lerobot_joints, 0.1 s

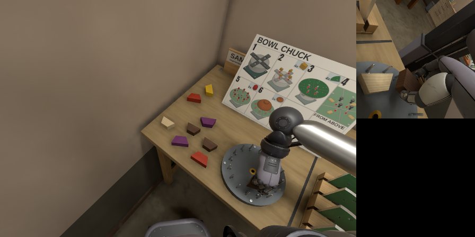R joints 96 94 75 131 -64 -102 -118, 232 -260 936, 0 0 -100, -92 40 0, 16, tips 14 20 105, 13 59 105, 6 38 52, -8 36 47. Torso joints 781. Base. Head -6 54. Camera 122 -10 1444, 58 -6 -81, -10 -100 0
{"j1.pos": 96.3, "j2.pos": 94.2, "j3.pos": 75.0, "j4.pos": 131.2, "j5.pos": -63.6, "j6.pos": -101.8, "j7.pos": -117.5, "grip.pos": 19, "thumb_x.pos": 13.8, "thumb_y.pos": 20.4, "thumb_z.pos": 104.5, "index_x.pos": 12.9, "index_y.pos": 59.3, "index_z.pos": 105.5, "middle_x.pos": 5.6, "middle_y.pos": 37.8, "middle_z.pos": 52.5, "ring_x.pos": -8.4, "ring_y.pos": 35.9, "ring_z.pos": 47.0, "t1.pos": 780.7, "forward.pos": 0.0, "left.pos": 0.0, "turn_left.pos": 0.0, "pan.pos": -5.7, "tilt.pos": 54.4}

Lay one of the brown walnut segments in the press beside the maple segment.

{"j1.pos": 94.1, "j2.pos": 93.1, "j3.pos": 72.2, "j4.pos": 129.7, "j5.pos": -66.4, "j6.pos": -98.8, "j7.pos": -121.4, "grip.pos": 1, "thumb_x.pos": 14.0, "thumb_y.pos": 38.4, "thumb_z.pos": 99.5, "index_x.pos": 15.2, "index_y.pos": 41.4, "index_z.pos": 100.4, "middle_x.pos": 5.6, "middle_y.pos": 37.9, "middle_z.pos": 52.4, "ring_x.pos": -8.3, "ring_y.pos": 35.4, "ring_z.pos": 47.3, "t1.pos": 780.7, "forward.pos": 0.0, "left.pos": -0.1, "turn_left.pos": 0.0, "pan.pos": -5.6, "tilt.pos": 54.4}
